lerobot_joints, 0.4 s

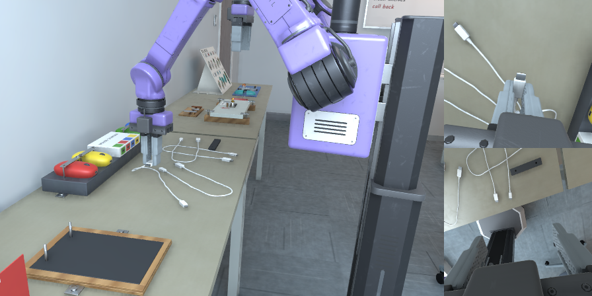R joints 151 61 65 120 -5 -129 103, 356 -232 350, 0 0 -100, 0 -100 0, 94. L joints 147 -12 8 110 19 -42 109, 464 155 85, -1 1 -100, 100 3 -1, 15. Torso joints 664. Base. Camera 22 977 413, 29 -91 -30, -95 -31 4
{"right_j1.pos": 151.5, "right_j2.pos": 61.4, "right_j3.pos": 65.0, "right_j4.pos": 119.9, "right_j5.pos": -4.8, "right_j6.pos": -128.9, "right_j7.pos": 102.8, "right_grip.pos": 100, "left_j1.pos": 146.8, "left_j2.pos": -12.4, "left_j3.pos": 8.4, "left_j4.pos": 110.1, "left_j5.pos": 19.4, "left_j6.pos": -41.8, "left_j7.pos": 109.5, "left_grip.pos": 16, "t1.pos": 663.8, "forward.pos": 0.0, "left.pos": 0.0, "turn_left.pos": 0.0}

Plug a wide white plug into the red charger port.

{"right_j1.pos": 151.5, "right_j2.pos": 61.4, "right_j3.pos": 65.0, "right_j4.pos": 119.8, "right_j5.pos": -4.7, "right_j6.pos": -129.0, "right_j7.pos": 102.8, "right_grip.pos": 100, "left_j1.pos": 134.0, "left_j2.pos": -13.5, "left_j3.pos": 18.0, "left_j4.pos": 86.3, "left_j5.pos": 7.5, "left_j6.pos": -53.9, "left_j7.pos": 85.1, "left_grip.pos": 0, "t1.pos": 663.6, "forward.pos": 0.0, "left.pos": 0.0, "turn_left.pos": 0.0}
